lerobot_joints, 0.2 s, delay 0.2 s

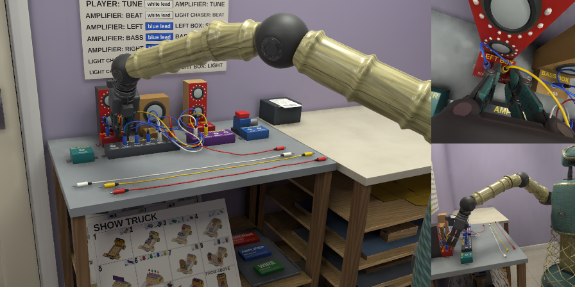R joints 116 -8 -11 46 -5 -48 39, 1109 -229 58, 40 -25 -88, -52 -85 0, 20. Torso joints 526. Base. Camera 131 739 503, 51 -79 -34, -83 -55 3
{"j1.pos": 115.6, "j2.pos": -7.5, "j3.pos": -10.7, "j4.pos": 45.5, "j5.pos": -5.0, "j6.pos": -47.6, "j7.pos": 39.0, "grip.pos": 18, "t1.pos": 525.7, "forward.pos": 0.0, "left.pos": 0.0, "turn_left.pos": 0.0}

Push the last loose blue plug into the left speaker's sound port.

{"j1.pos": 115.4, "j2.pos": -7.5, "j3.pos": -10.7, "j4.pos": 45.1, "j5.pos": -5.0, "j6.pos": -47.8, "j7.pos": 39.0, "grip.pos": 0, "t1.pos": 525.7, "forward.pos": 0.0, "left.pos": 0.0, "turn_left.pos": 0.0}
